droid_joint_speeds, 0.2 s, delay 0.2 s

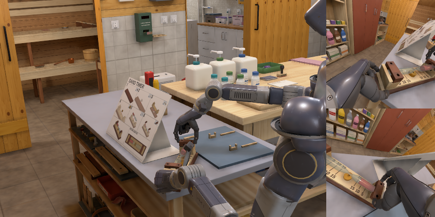R joints 54 75 -81 74 71 -58 5, 618 -303 889, -1 0 -100, 97 24 -1, 35, tips 15 12 124, 15 79 125, 6 44 63, -10 43 56, -22 41 51. L joints 7 23 -42 85 11 -43 69, 564 -77 826, 18 -74 -64, -97 -23 0, 35, tips 16 -12 124, 16 -79 125, 6 -45 63, -11 -43 56, -22 -42 51. Torso joints 526. Base. Camera -52 979 1494, 49 -82 -31, -86 -50 -5

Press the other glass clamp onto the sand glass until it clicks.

[0.00, 0.00, 0.00, 0.00, 0.00, 0.00, 0.00, 0.80, 0.000, 0.000, 0.000, 0.000, 0.000, 0.000, 0.000, 0.000, 0.000, 0.000, 0.000, 0.000, 0.000, 0.000, 0.000, 0.00, 0.00, 0.00, 0.00, 0.00, 0.00, 0.00, 0.79, 0.000, 0.000, 0.000, 0.000, 0.000, 0.000, 0.000, 0.000, 0.000, 0.000, 0.000, 0.000, 0.000, 0.000, 0.000, 0.000, 0.000, 0.000, 0.00]
